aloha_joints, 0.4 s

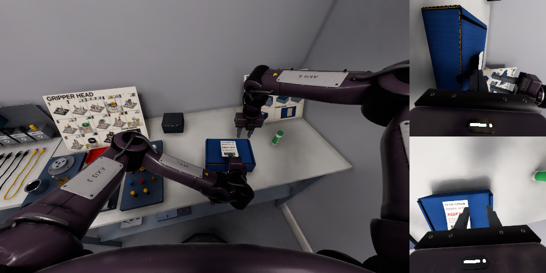R joints 109 27 -122 79 -70 21 -38, 570 -189 135, 0 0 -100, -1 -100 0, 40. L joints 71 1 -116 98 6 -96 20, 474 -118 99, 93 -1 -36, 36 -1 93, 0. Torso joints 768. Base. Head 0 49. Camera 135 -2 626, 66 0 -76, 0 -100 0
[1.235, 0.014, -2.032, 1.714, 0.108, -1.677, 0.350, 0.00, 1.908, 0.465, -2.138, 1.377, -1.223, 0.372, -0.668, 0.36, 0.768, 0.000, 0.000, 0.000, 0.001, 0.852]

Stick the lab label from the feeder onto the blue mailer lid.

[1.220, 0.018, -2.029, 1.716, 0.107, -1.675, 0.347, 0.00, 1.823, 0.331, -2.097, 1.315, -1.197, 0.341, -0.575, 0.36, 0.768, 0.000, 0.000, 0.000, -0.001, 0.850]
